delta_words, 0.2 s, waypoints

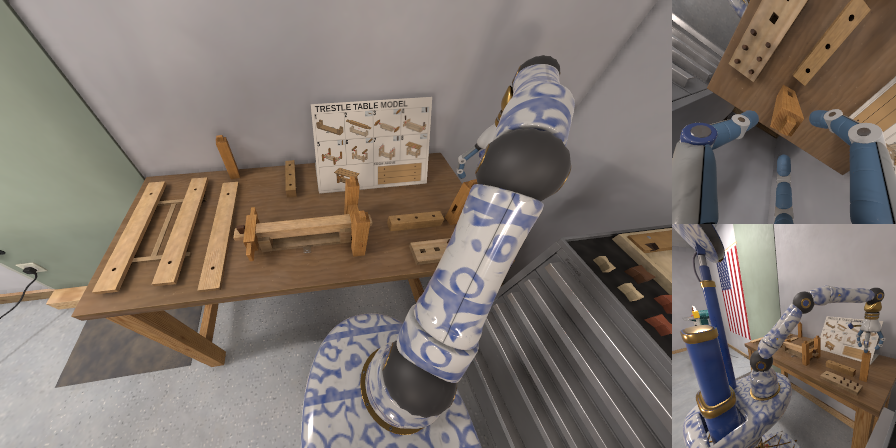R 400 445 537, 1 100 0, -27 0 96, 66, tips 0 -41 147, 36 20 146, -36 20 146. Base. Camera 643, 0 77 63, 100 0 0

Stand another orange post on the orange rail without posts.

R down 11 open 1t500500499i501500500m499500500 B500500500
